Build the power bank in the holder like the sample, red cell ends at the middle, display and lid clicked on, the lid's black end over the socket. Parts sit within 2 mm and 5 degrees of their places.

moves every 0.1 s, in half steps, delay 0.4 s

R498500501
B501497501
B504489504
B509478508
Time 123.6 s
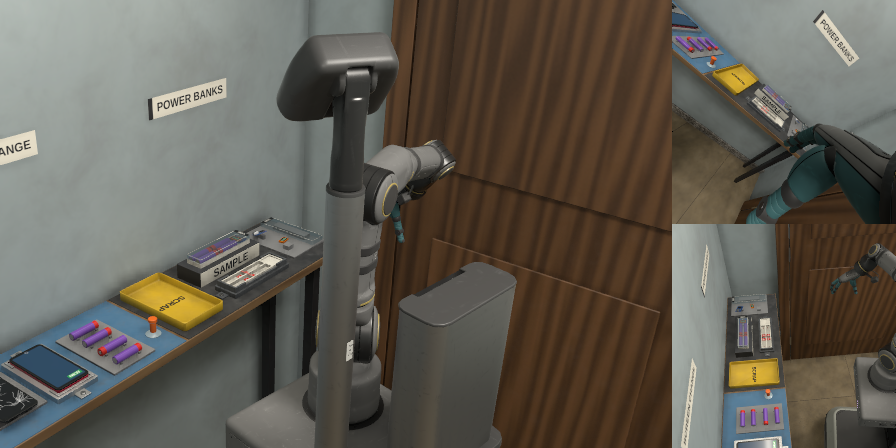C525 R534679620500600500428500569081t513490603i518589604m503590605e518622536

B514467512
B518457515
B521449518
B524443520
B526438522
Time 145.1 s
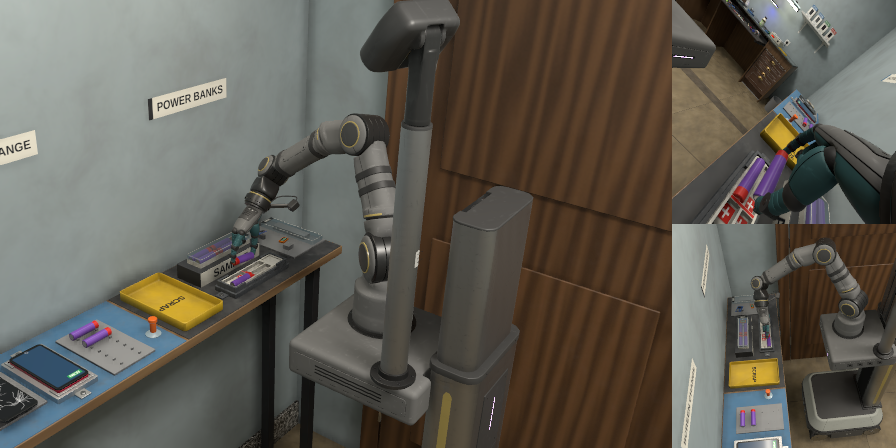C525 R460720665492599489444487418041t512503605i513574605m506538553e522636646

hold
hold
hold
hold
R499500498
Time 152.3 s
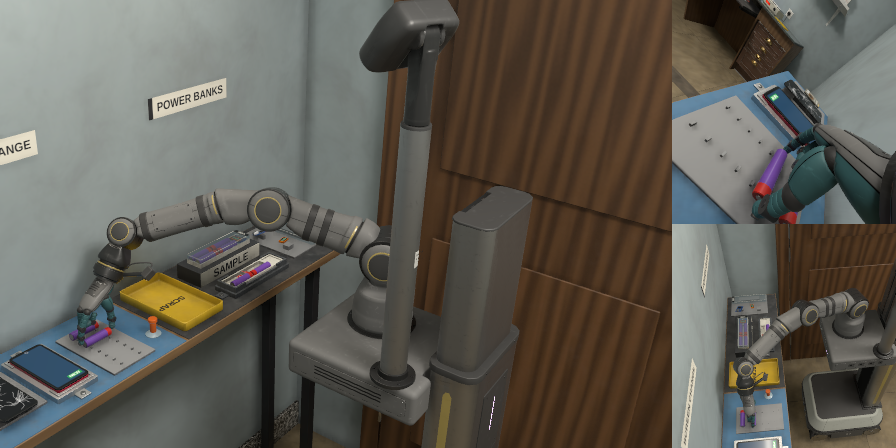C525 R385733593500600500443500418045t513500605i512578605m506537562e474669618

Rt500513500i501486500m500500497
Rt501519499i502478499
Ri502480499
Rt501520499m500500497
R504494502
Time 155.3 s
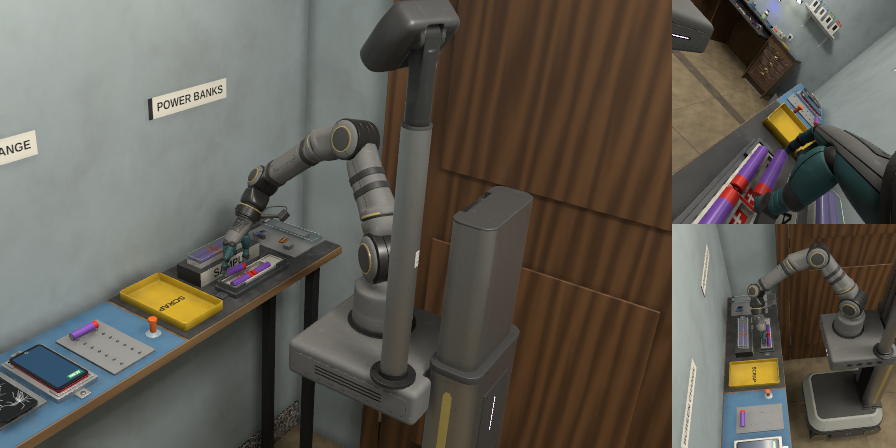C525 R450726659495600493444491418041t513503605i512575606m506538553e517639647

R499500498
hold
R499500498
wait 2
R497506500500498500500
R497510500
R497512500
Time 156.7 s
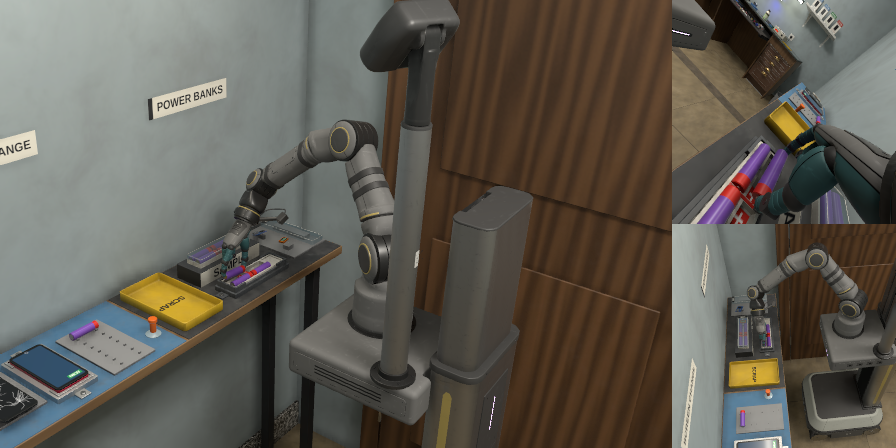C525 R449728659495600493444491417041t513503605i512575606m506538553e516640648

R501508502503500500500t501515500i501485500
R500510500t500505500i500495500
R499508498504500499500t500499500i500501500
Rt500499500i500501500
Rt500498500i500501500
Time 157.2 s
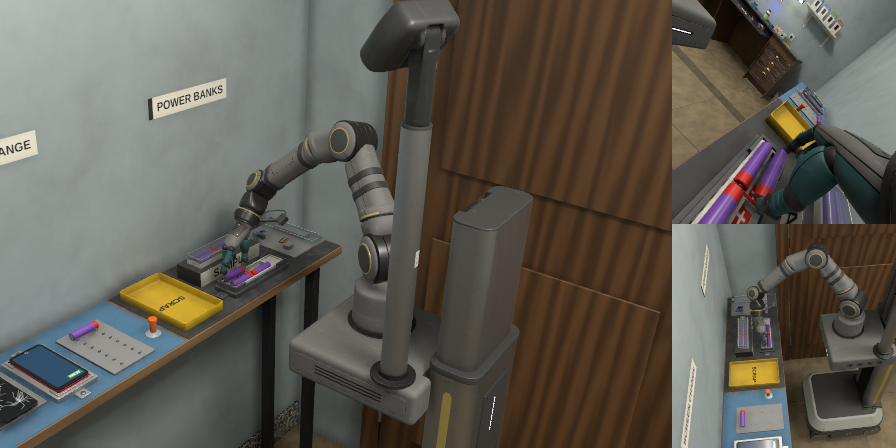C525 R449729659495600493444492417041t511503605i513575606m506538553e516640649

Rt500498500i500502500
Rt500495500i500506500m500500501
Rt501495500m500499505
Ri500504500
R496496498m500500505
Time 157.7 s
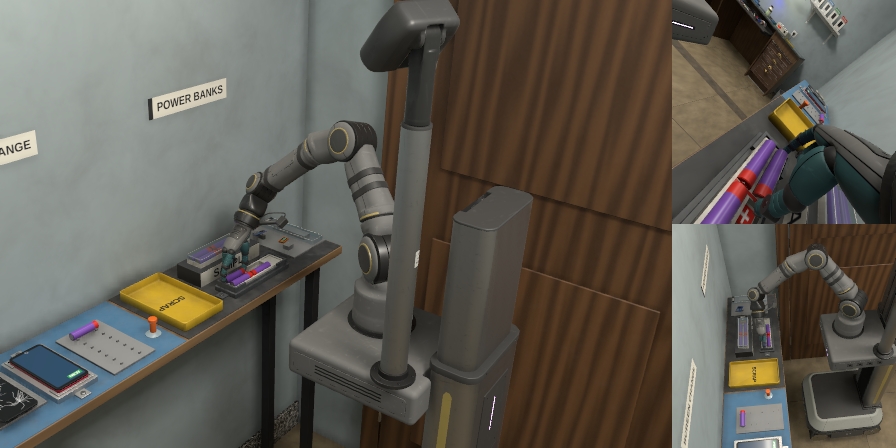C525 R449731659496600495444494417045t511500604i513577605m506538553e515640648

R484480487m500500505
R464466470
R437464446503500500500m500499503
R413472427504500502500
R399482415505500503500
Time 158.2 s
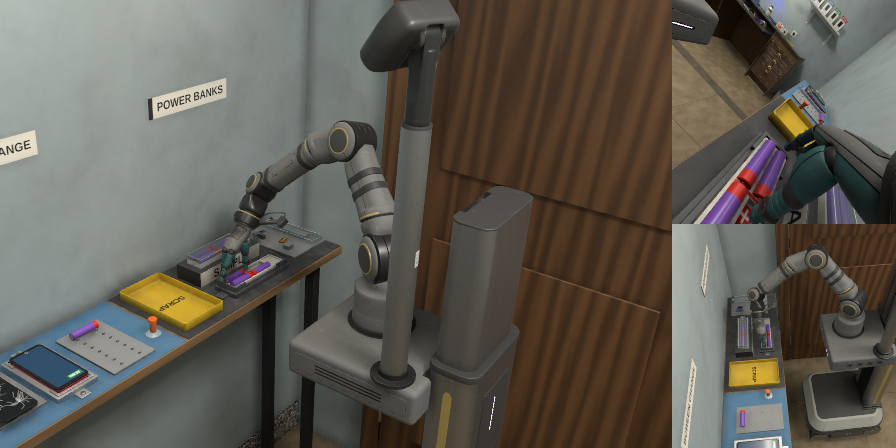C525 R449730659496600495444494417053t512495604i513584605m506537558e515640648

R396488412505500503500
R396492412505502503500
R396494412505502503500
R395496411
R396496412504500505500
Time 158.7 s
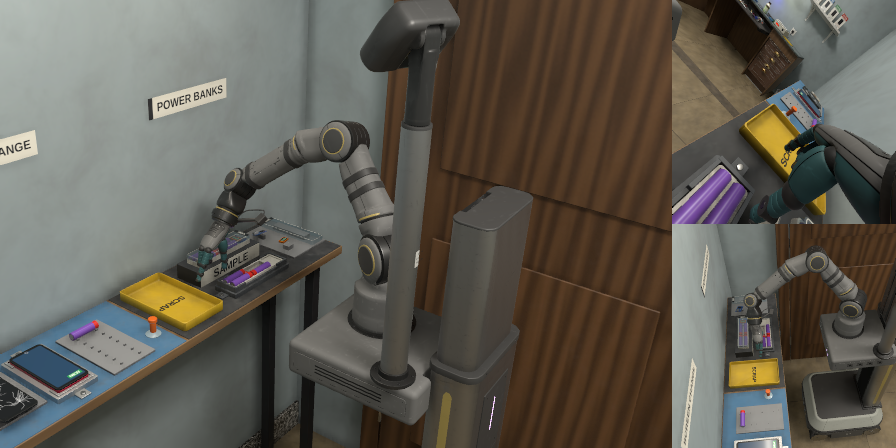C525 R430724643495600498445496417052t512495605i513584605m506536562e508640643

R396498412504500505500
R396500412505500506500
R396504412505502503500
R396506412505502503500
R397510414505502503500
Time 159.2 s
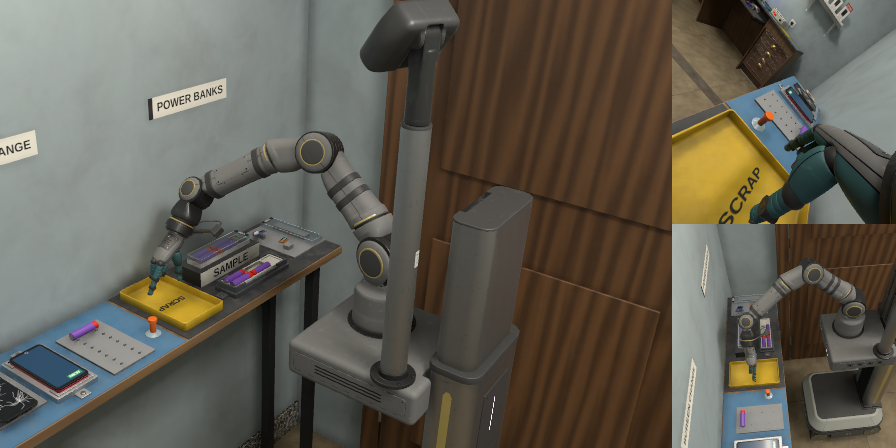C525 R409723626493600501444497417052t512495605i513584605m506536562e494646636

R401514418504500505500
R418522433504500505500
R442526452
R470520476
hold
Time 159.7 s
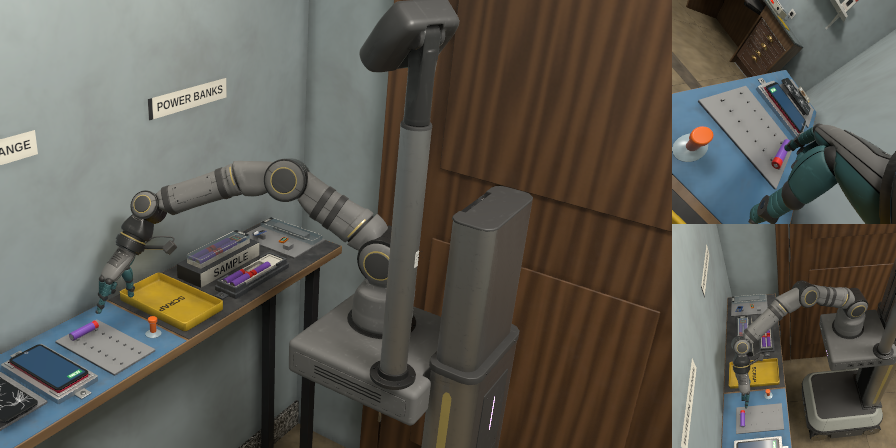C525 R384725604491599505444500417052t512495605i513584605m506536562e477662623

hold
R500500503501500502500
hold
R500502503
R502510506
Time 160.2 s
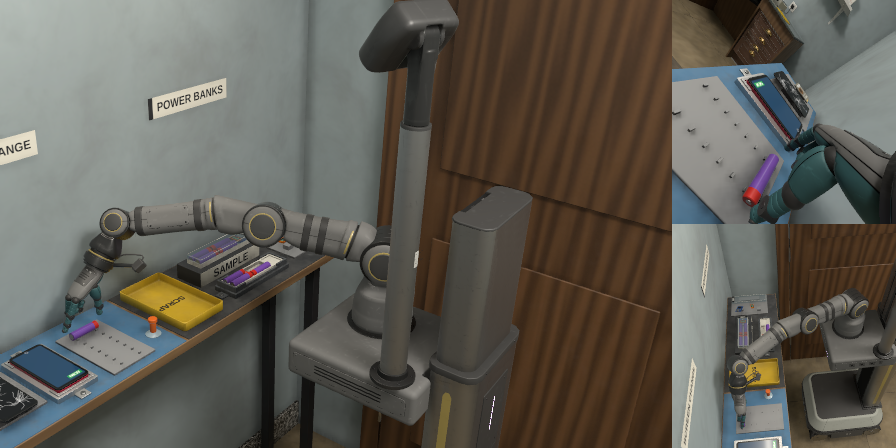C525 R377729598490599507444500417052t512495605i513584605m506536562e472677615

R502518506
R504520505
R503518503t500504500i500498500
R501512502t500505500i500497500
R501508502i500497500
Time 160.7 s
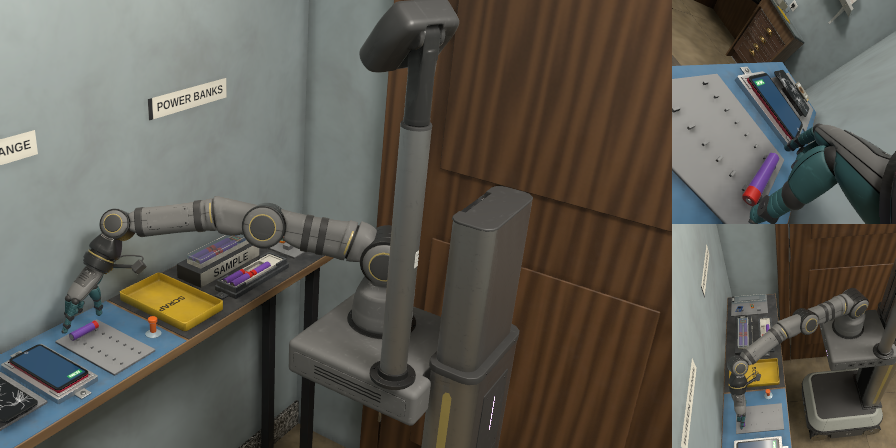C525 R376730598490599507444500417052t512495605i513584605m506536562e472677616

Rt500504500i500496500
Rt500504500i500496500
Rt500504500i500497500
Rt500504500i500499500
Rt500505500i500496500
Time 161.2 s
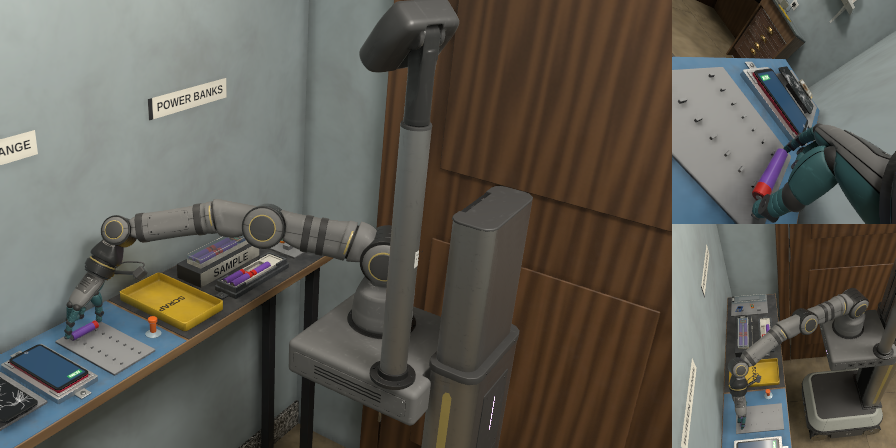C525 R377734598490599507444500417045t512500605i513580606m506536562e472677616

Rt501512500i501488500m500500498
Rt501519499i501480500m500500497
hold
Rt501521498i501480499m500500497
Rm500500497
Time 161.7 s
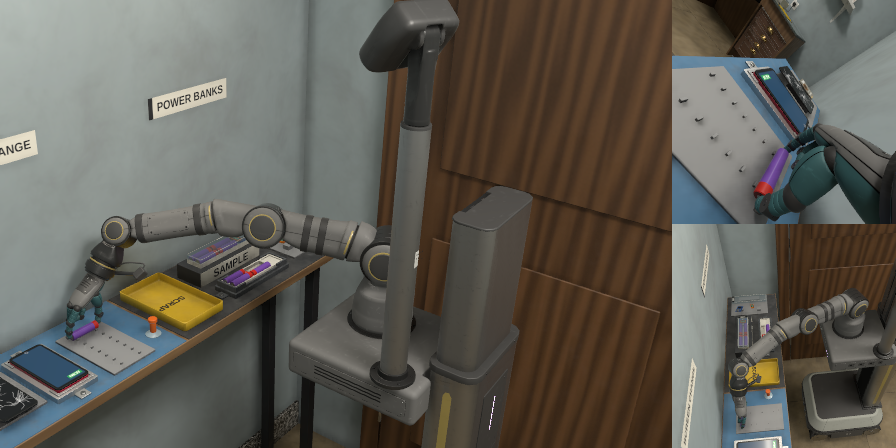C525 R377734598490599507444500417040t512503604i513577605m506536562e472677616

hold
Rm500500497
R503498503
hold
Ri501479499m500501498
hold
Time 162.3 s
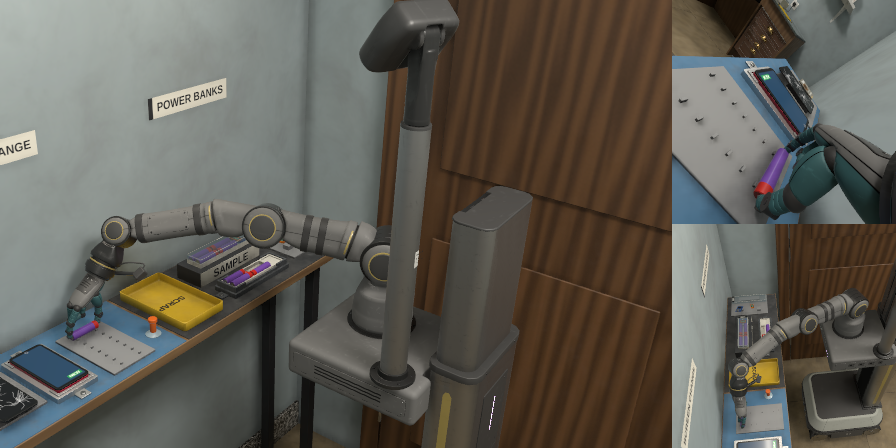C525 R377734598490599507444500417039t512505604i513576606m506536556e472677616

hold
R512476505500510500500
R527456514502522499500
R550448532500544497500
R568458548499562496500e568356501
R577470558499576496500e575368484
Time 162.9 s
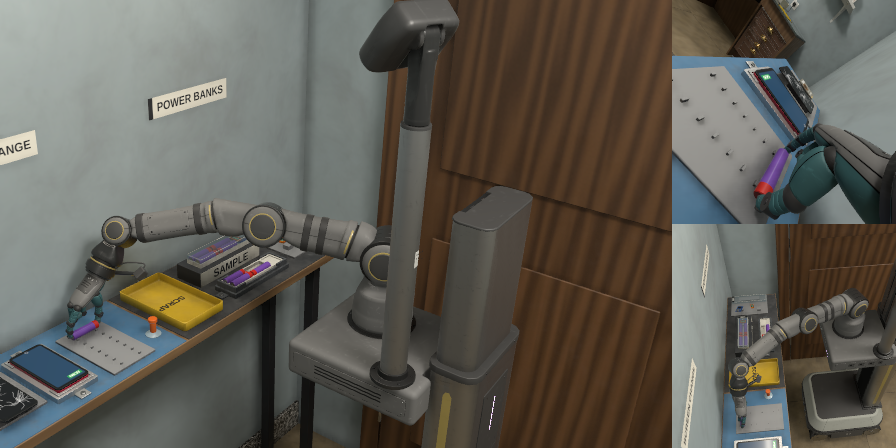C525 R377733598490599507443500418040t512505604i512576605m506537553e472675617

R581478566501580494500
R579482567498580494500
R578486565498580494500
R576490564498580494500
R576492564498580494500
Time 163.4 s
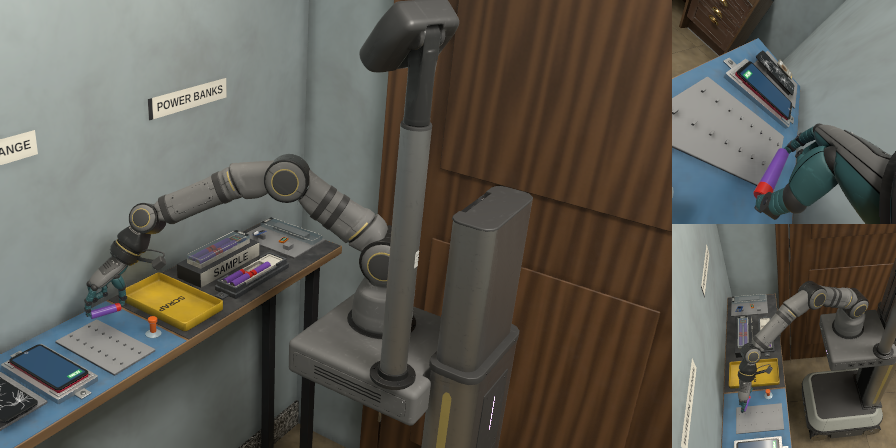C525 R390724608496599511412502452040t512505604i512576605m506537553e486646617

R576492567498580494500
R575492568496580495500
R575494568497580497500
R573496567497580497500
R575498568496580495500
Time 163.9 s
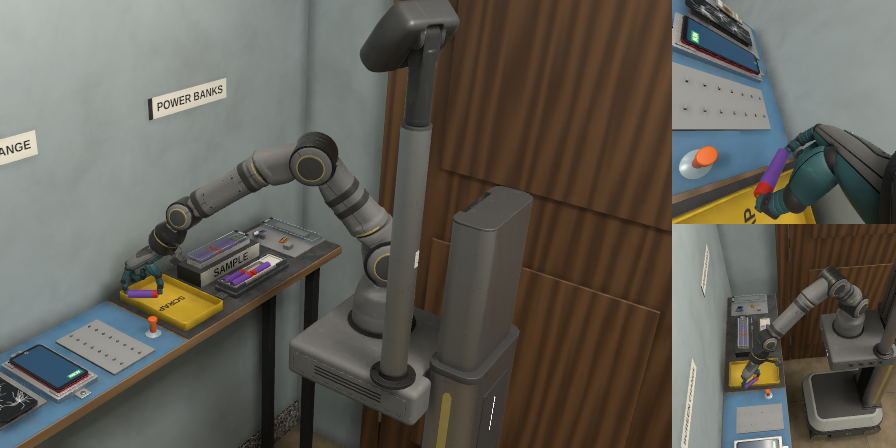C525 R407722623505600507401504511040t512505604i512576605m506537553e498634605

R573498569496580495500
R573498569497580497500e499516452
R573498569497580497500e491520455
R573500569497580497500
R573500569496580498500
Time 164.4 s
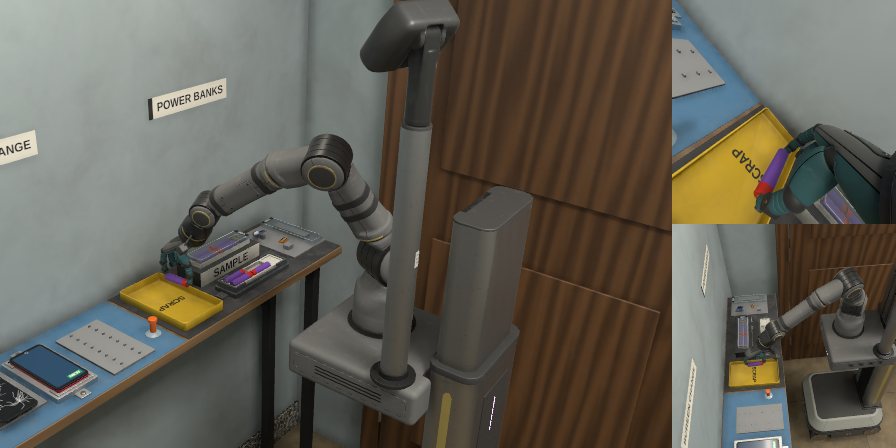C525 R424721637509600498425508566040t512505604i512576605m506537553e503633594

R572502571497580500500
R572502571497578500500
R572504571498578501500
R572504571497580503500
R572508571497580503500
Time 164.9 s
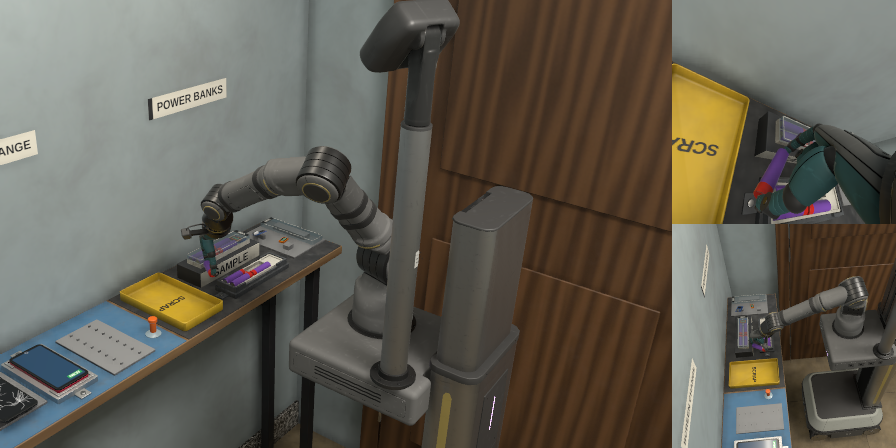C525 R440721652505599490477511597040t512505604i512576605m506537553e500637587

R569510570497578503500
R554518562498566501500
R538524549500550503500
R521520529500530500500
hold
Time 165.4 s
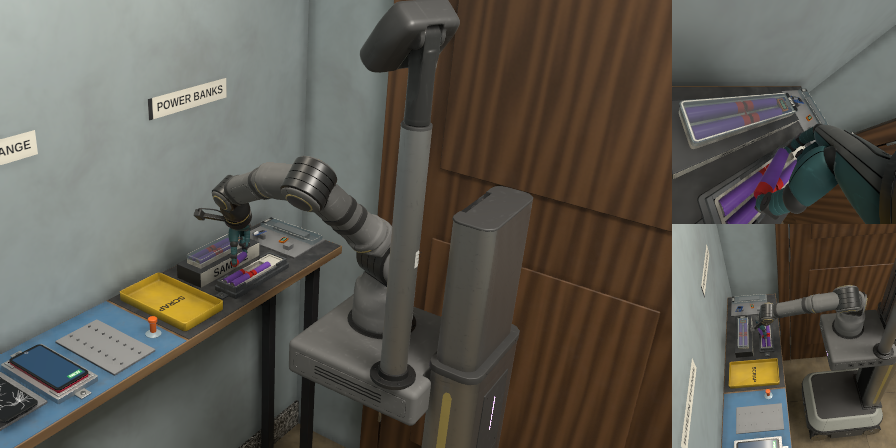C525 R455722667496599487536513592040t512505604i512576605m506537553e492642589

hold
hold
R500500503
hold
R498500501500498503500
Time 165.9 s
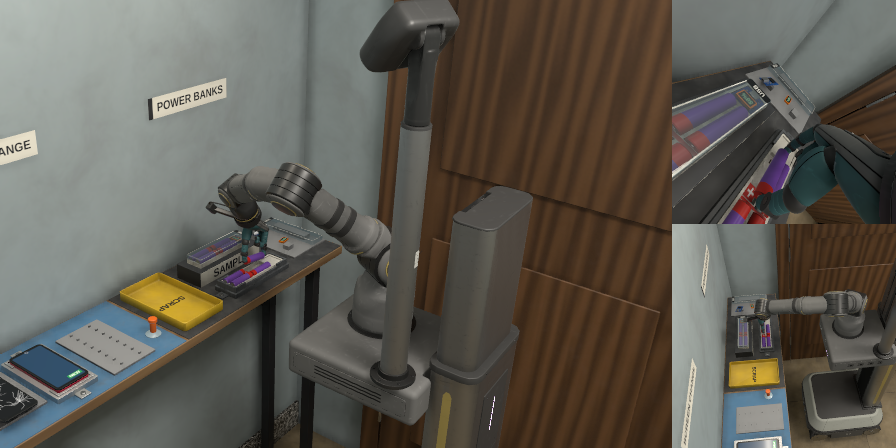C525 R460726674493599488557513581040t512505604i512576605m506537553e487647593

R497502497
R497504497
R499510498501500502500
R500510500
R501510502
R501508502
R500506503
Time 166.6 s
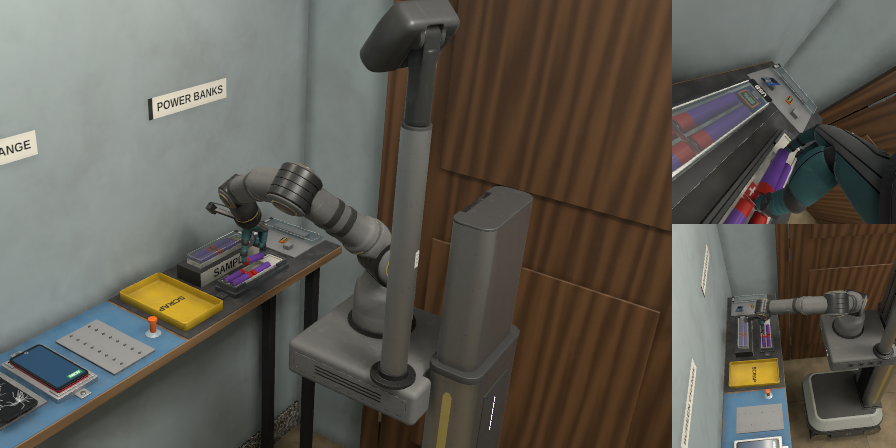C525 R459726673492599488556514582040t512505604i512576605m506537553e487646593

R500504503
R501502504
R503504503
R503506503
R501506502t500510500i501490500
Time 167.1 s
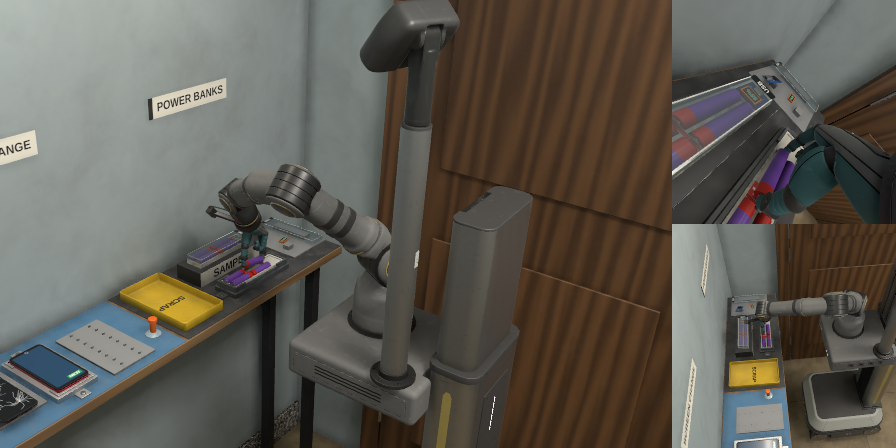C525 R459728673492599489556514582040t512505604i512576605m506537553e486647593

R500506500t500499500i500499500
R500504500i500501500
Rt500499500i500501500
Rt500499500i500502500
Rt500498500i500503500
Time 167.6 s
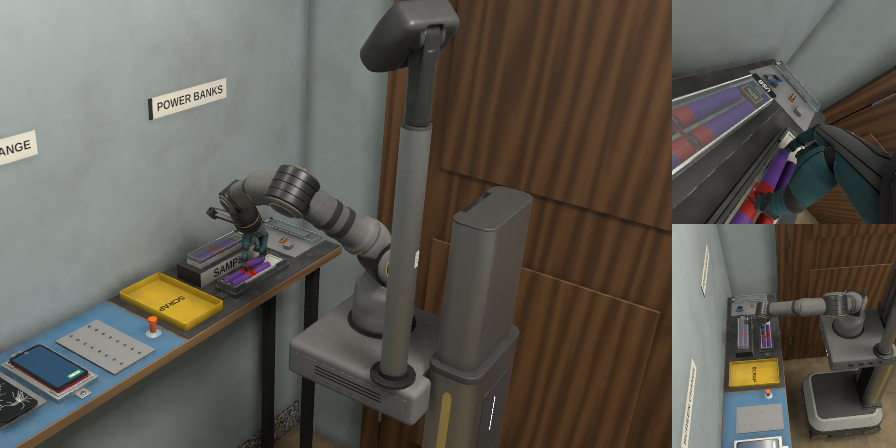C525 R460730674492599489556514582040t512504604i513577605m506537553e486648593

Rt500492500i500508499m500499503
Ri500508499m500500505
Rm500500505
Rt500499500i500499501m500500505
R500502503m500500504
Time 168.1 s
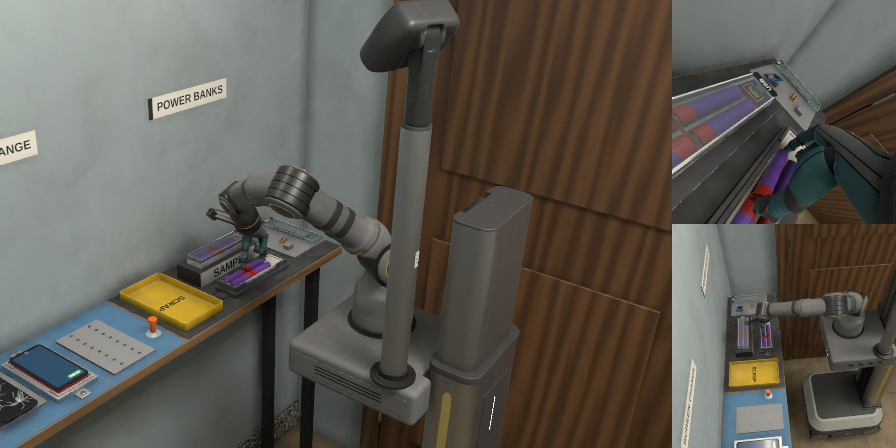C525 R459730673492599489556514582046t512500604i512580605m506537554e486648593

hold
Ri500499500
hold
R500500500
Rt501500500
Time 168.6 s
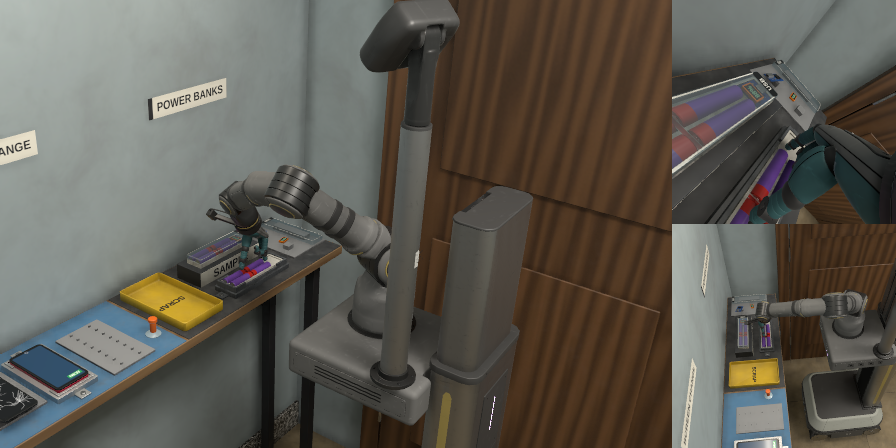C525 R459730673492599489556514582054t512494604i512585605m506537561e486648593

hold
Ri500503499
Rt500498500i500504499
Rt500496499i500506498
Rt500496499i500506498
Rt500497499
hold
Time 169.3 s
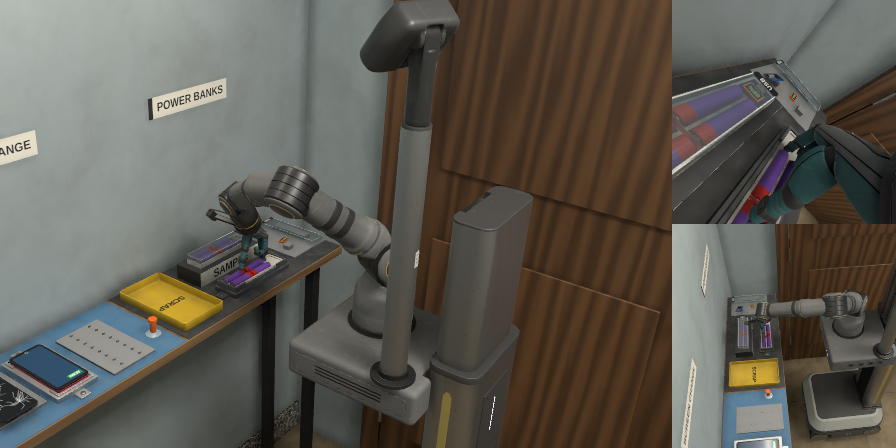C525 R459730673492599489556514582053t513494604i512582606m506537562e486648593

Ri500504499
hold
Ri500502499
R501498502
R501488502
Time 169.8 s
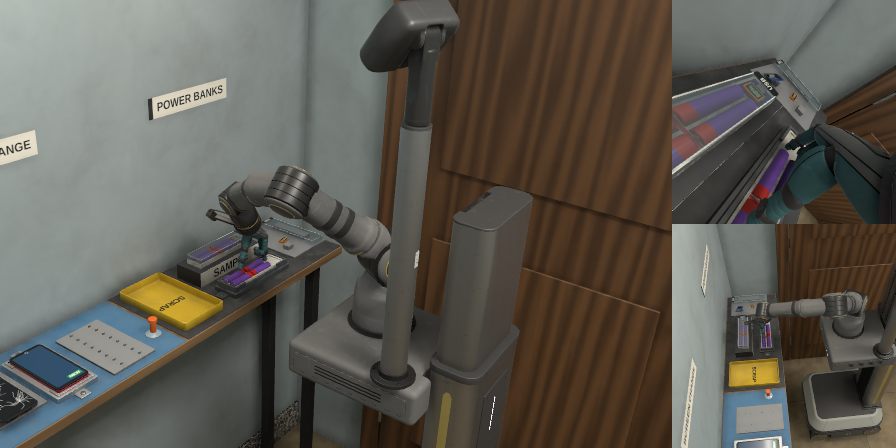C525 R459730673492599489556514582060t513490603i512587604m506537562e486648593

R501478504500498500500t500507501i500493501
R500466516498492501500t500510499i500487495
R499460530497484503500t500513493i500483488
R497462549495474507500t500513487i500487487
R497470562494466508500t500510488i501490492
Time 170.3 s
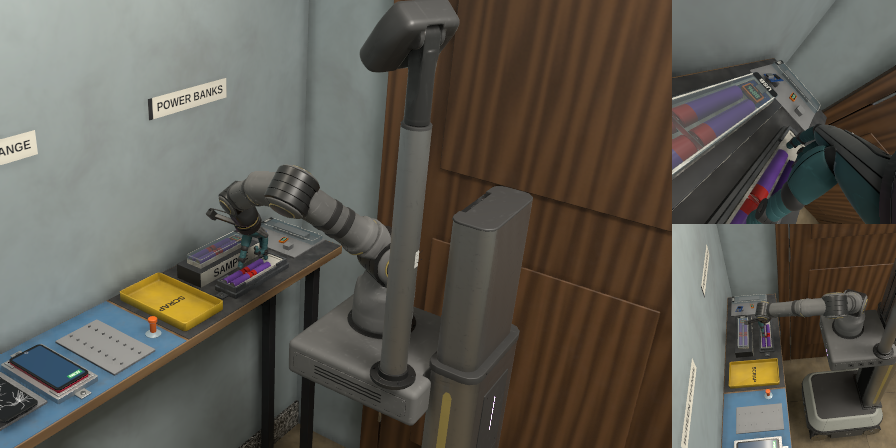C525 R459728674492599489555514582054t513494604i512584604m506537562e486647593

R496478571492462509500t500511493i501490498
R496484573492460509500t501510497i502489500
R494490575491460508500t501511499i500495500
R496494576491460508500t501509500i500495500
R496498576491460508500t500500499i501497499
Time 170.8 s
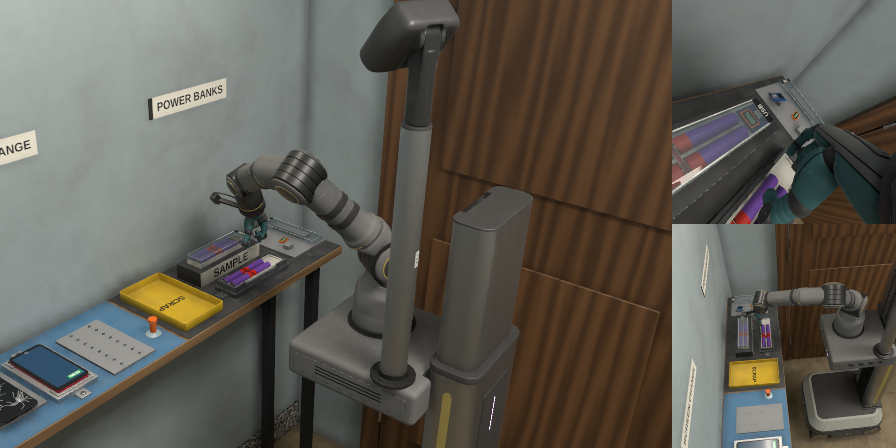C525 R459722683490598483538519591027t513511591i513564591m506537562e490641602

R496500576491460508500t499494500i500498500
R494502575489460506500t500499500
R495506572489460506500t501503500
R495512572488460505500t501504500
R495516572490460503500i500499500
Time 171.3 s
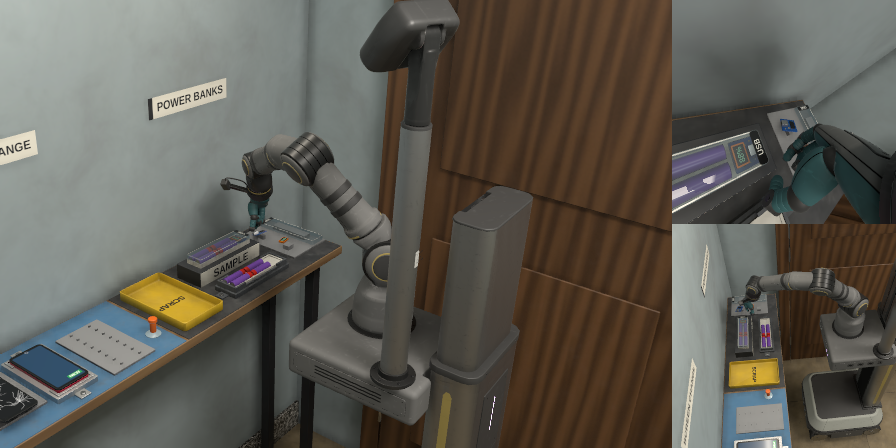C525 R457720701492596472505528596017t513517590i514556591m506537562e493640620

R495524572490462503500t500506498i501493497m500500499
R495530566490464503500t500501500i500499500m500500501
R495538556491470502500t500501500i500502500
R496542545494476502500
R497540528496484501500i500502501
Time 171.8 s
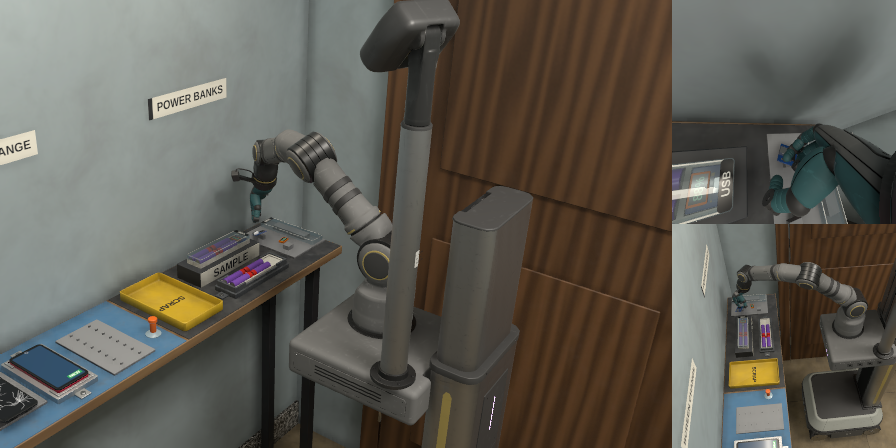C525 R456724716500593463476536590009t514524590i515553590m506537561e494648640

R499534514
R500520503
hold
hold
hold
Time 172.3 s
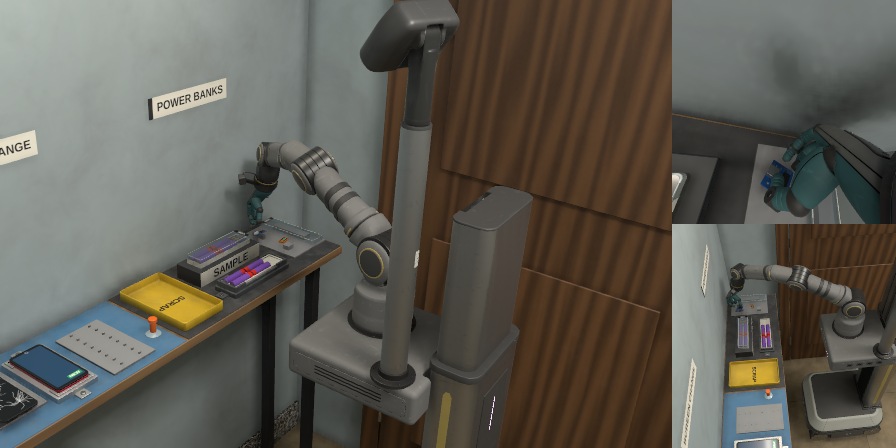C525 R456731724505591459463540584010t514523590i515556592m506537563e496661652

hold
R503506497
R506512495503502500500
R505514493
R503510495
R500508497
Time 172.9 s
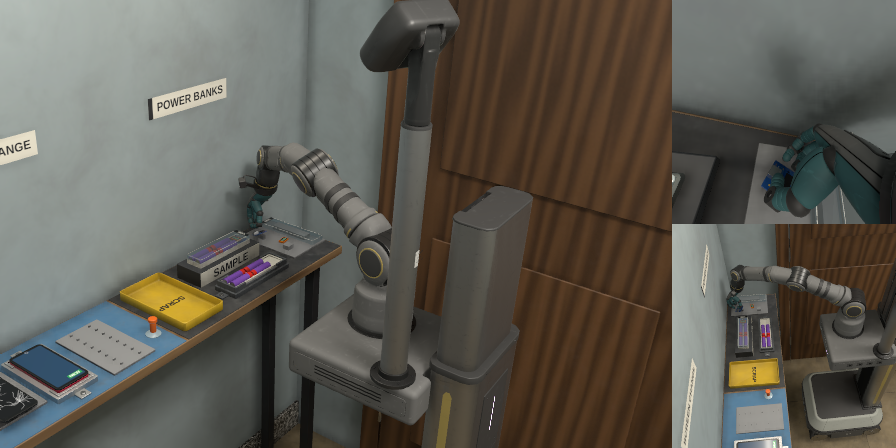C525 R456733724505591459463540584010t514523590i515556592m506537563e496661652

hold
hold
hold
Rt500505500i500495500
hold
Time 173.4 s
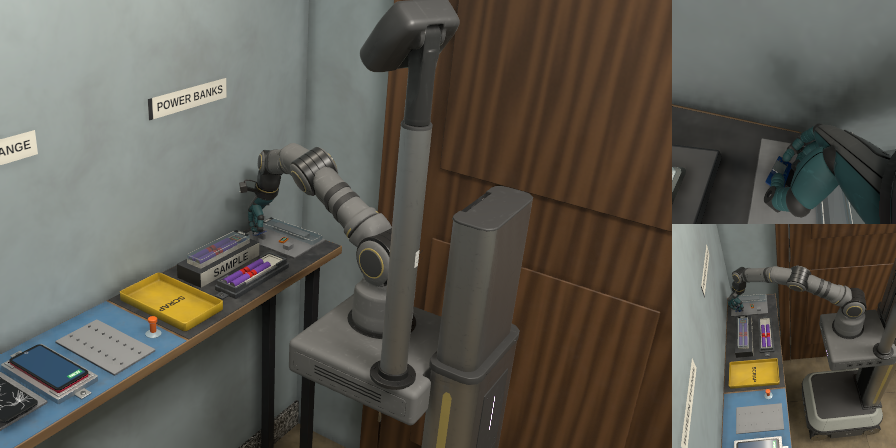C525 R456735723505592460463539585010t514523590i515556592m506537563e495660651

Ri500495500
Ri501495500
Ri501495500
Rt500498500i500498499
R502500499t501501498i501497497m500500497
hold
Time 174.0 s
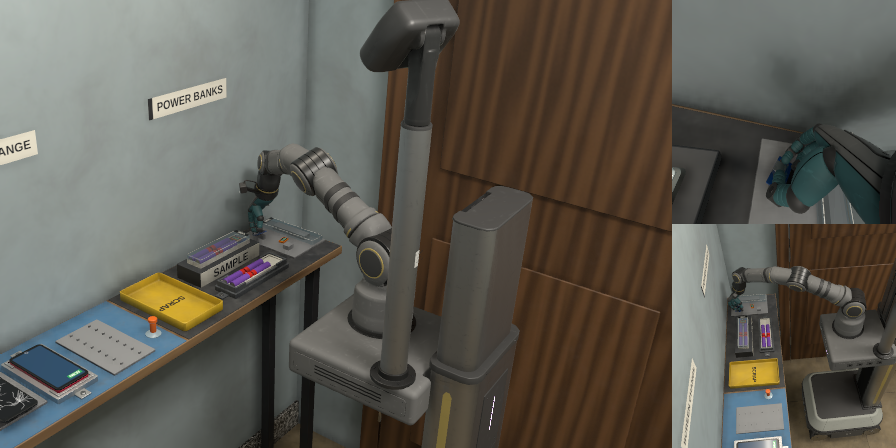C525 R456735723505592460463539585003t514528590i515551592m506537563e495660651

Rt501505498i501496498
Ri500496500m500500497
hold
Ri500496499m500500497
Rm500500497
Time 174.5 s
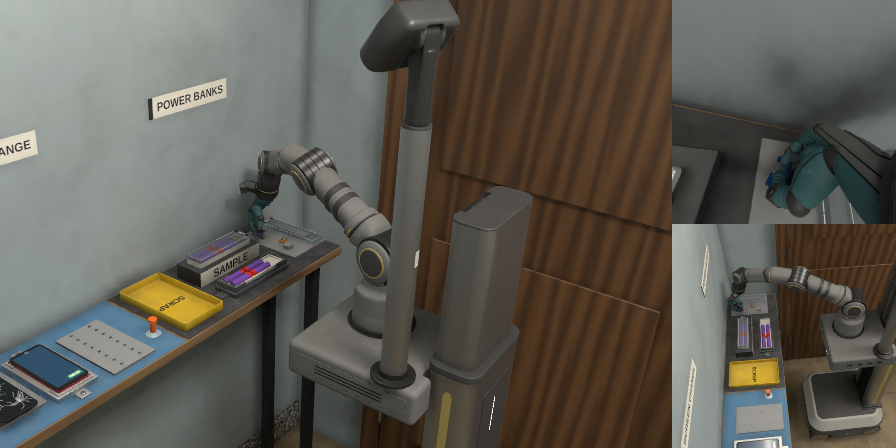C525 R456735723505592460463539585004t515526590i516549591m506537560e495660651

hold
R503488497500504500500
R505468493501514502500
R508454485503532503500e491460461
R514456473505554503500
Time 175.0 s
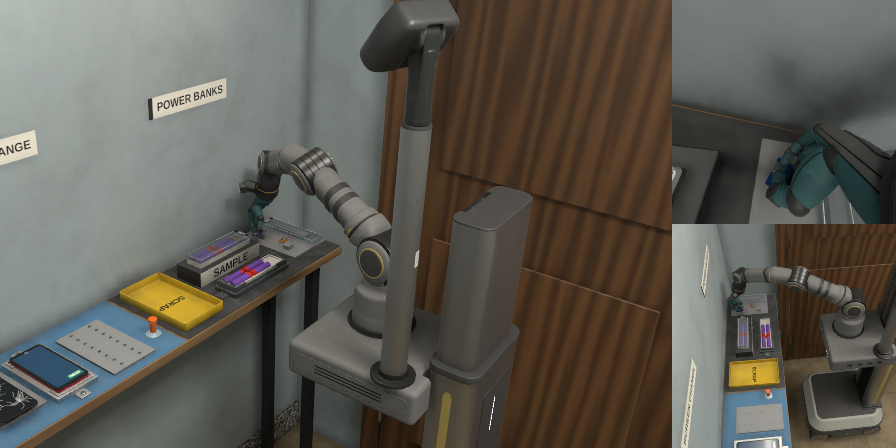C525 R456735723505592460463539585004t515527590i515549592m506537555e495660651

R516466463507570505500t500503499i501497498
R518474459508578504500t500502499
R518482459510578502500m500500501
R518486459508578501500
R517488458508580501500t500503499
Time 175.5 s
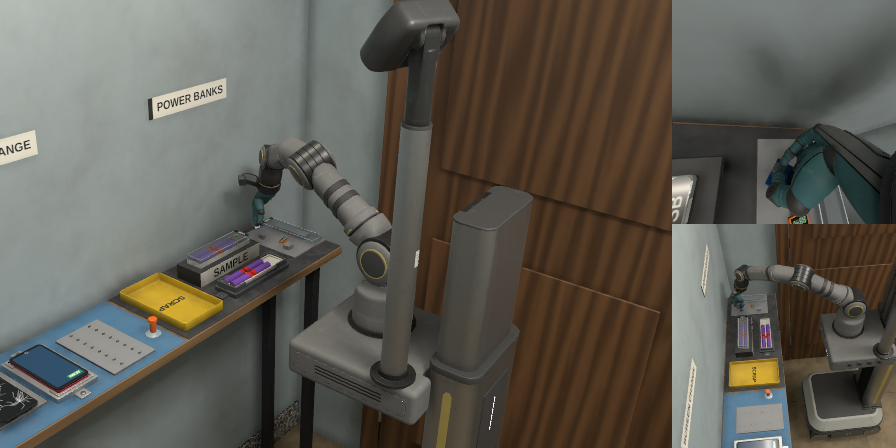C525 R458728719492593463488536593004t515527590i515549593m506537555e493651642

R517490458509580498500
R517494458509580498500t500505498i500496498
R515496459509578495500m500500499
R515496459509580495500
R514496457508580494500e462544448
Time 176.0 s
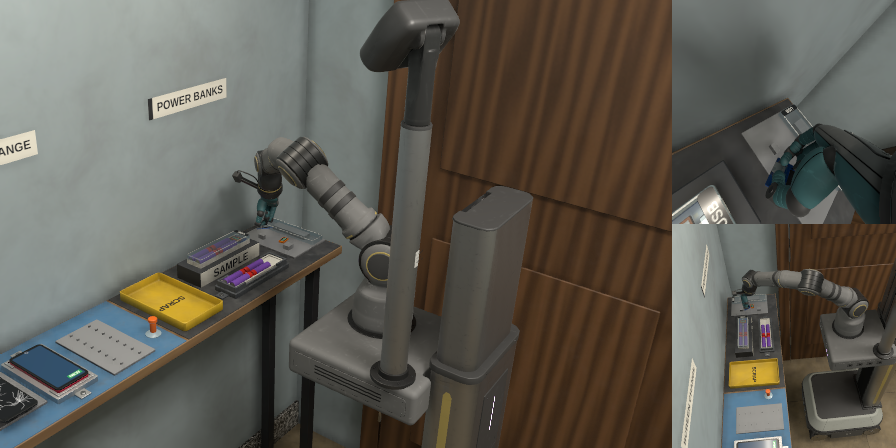C525 R461725710472594481543530585004t515526590i516549592m506537556e488646625

R514498457508580494500m500500499
R512500459506578492500
R511502460505578493500
R511504460504578492500
R512504461504580492500
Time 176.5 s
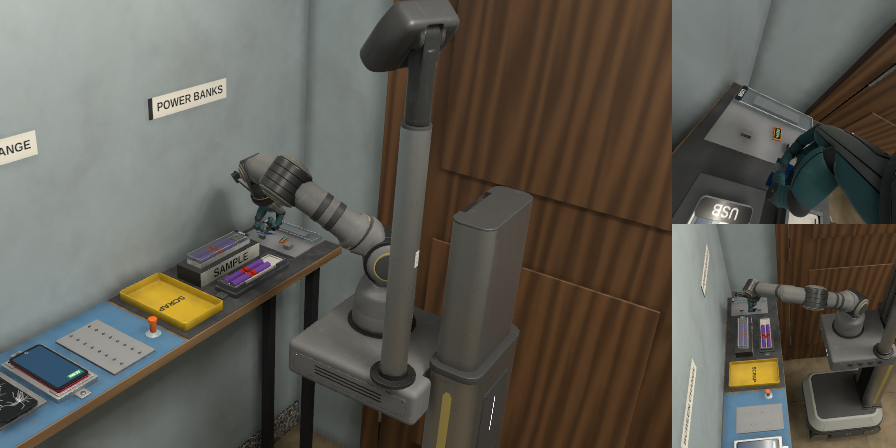C525 R465724701471596505585523547004t514526590i515549592m506537555e480653612

R512506461502580490500t501504499
R512508461501580489500
R512512461500578490500t501505498
R510518465498570491500
R510526474498558494500
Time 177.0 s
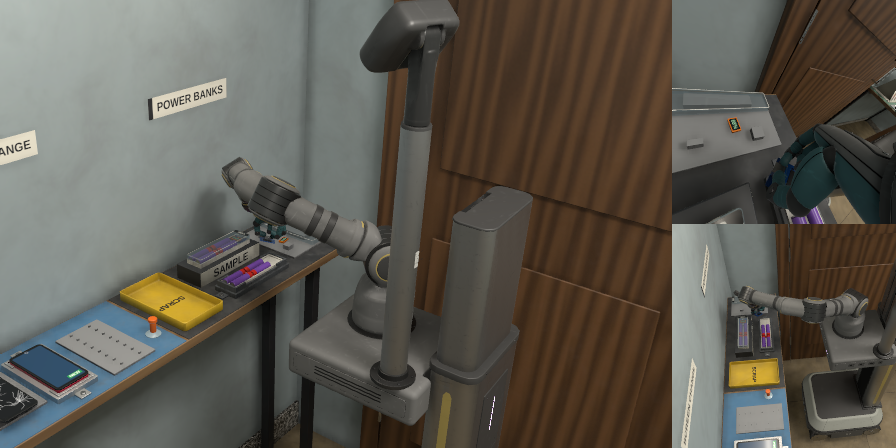C525 R467725693486596522598516491004t514526590i515549592m506537554e476662610

R507526484499540496500t500504499i501497499
R504518492t500503499m500500501
Rm500500502
hold
hold
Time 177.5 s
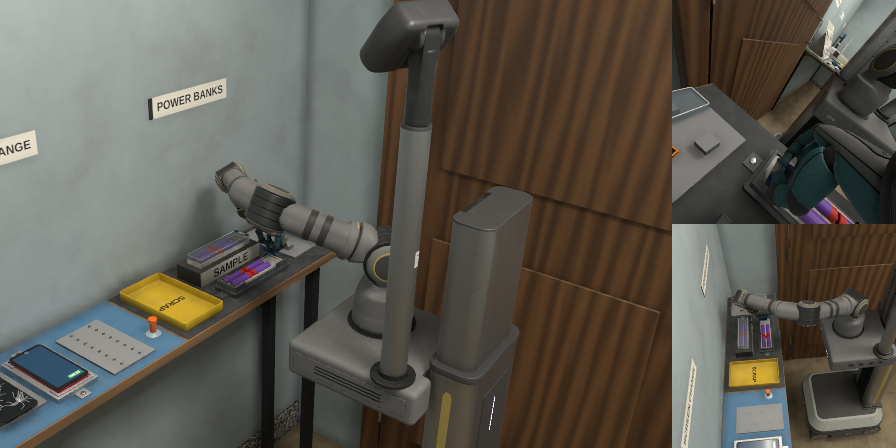C525 R470729686504597525583510445004t515527591i515549592m506537554e474667615

R502504499506502495500
R503510497511506491500
R502514496511506491500
R502512499
R501508502
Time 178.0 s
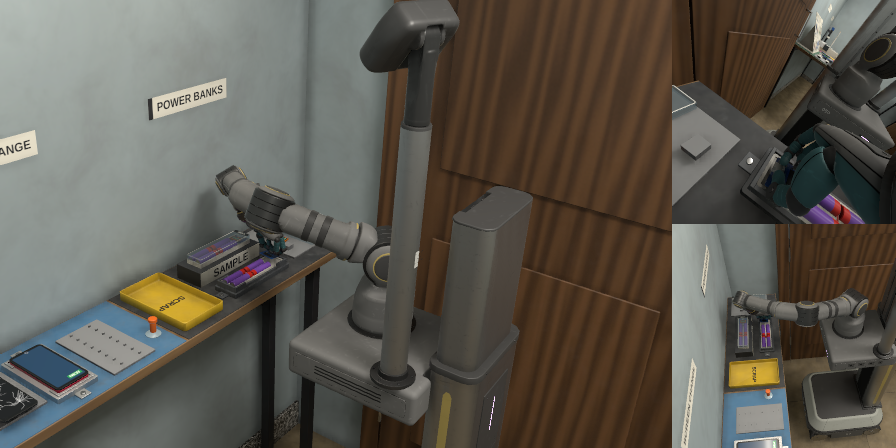C525 R470730685507596526581510442004t515527591i516549592m506537556e474668615

R501506502e497510497
R504502502
R506502501500500497500
R506502501502498490500
R501504502504498483500
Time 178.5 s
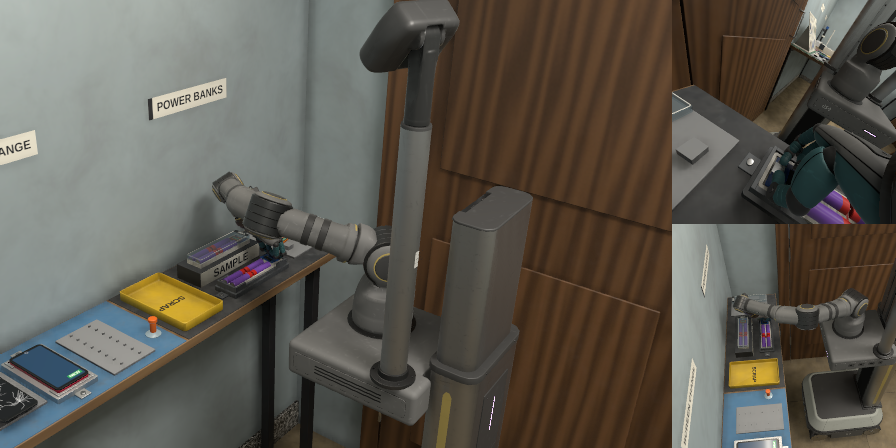C525 R471732685510595530580510441004t515527591i516549592m506537556e473671614

R497504500506498476500
R497504500506500476500i500498499m500500501
R497504500504500483500t500501500i500499500m500500501
Rt500499500i500501500m500500499
Rt500498500m500500499
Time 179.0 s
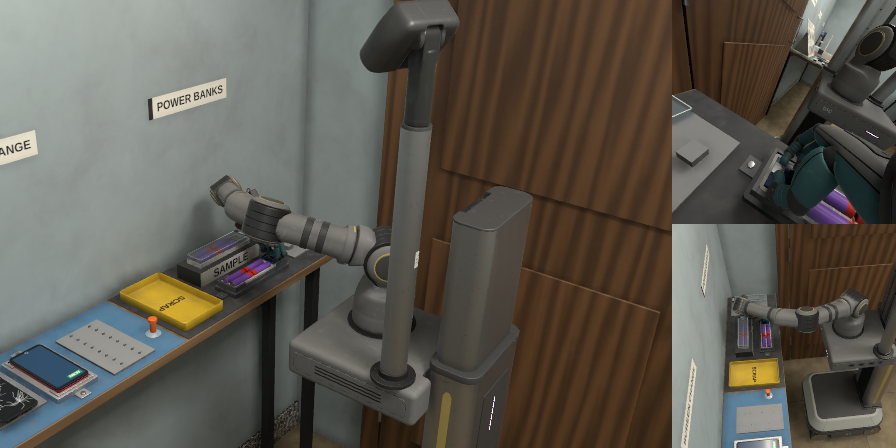C525 R471733685520592533581503442004t515527591i516549592m506537556e472674614

Rt500497500i500503500
Rt499495500i499507499m500500502
Rt500497500m500500504
Rt500499500m500500505
hold
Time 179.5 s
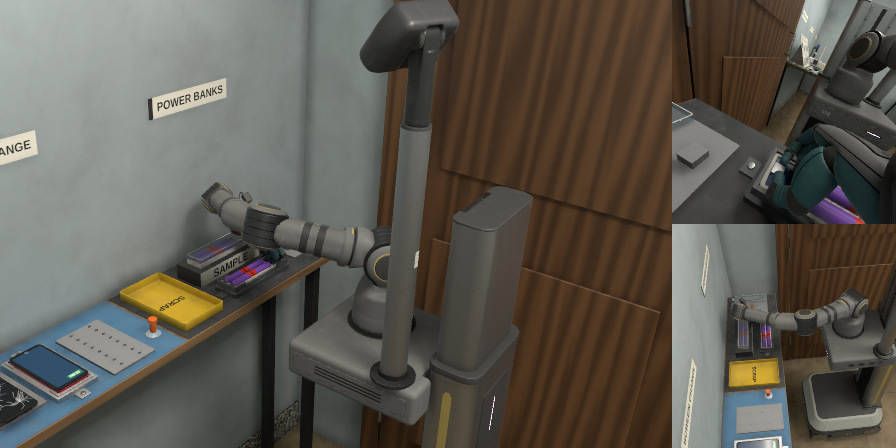C525 R471734685525591534581500442007t515525591i516551592m506537556e471677614

hold
R502488506498490501500t500499500i500501500m499500501
R503478510497476503500
R506476516494454502500
R508484522493438504500
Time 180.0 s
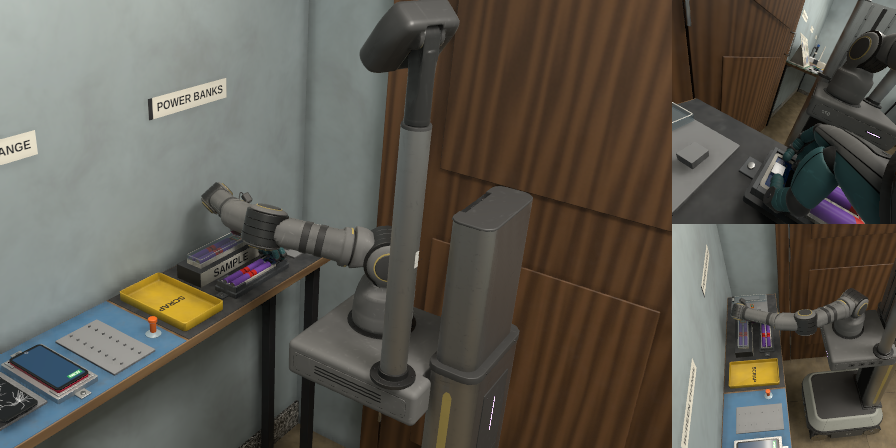C525 R471734685525591534581500442011t514523591i515556592m506537561e471677614

R509490526491426502500
R509492529491422502500
R507494530490422500500
R507496530492422499500
R507498530492424499500
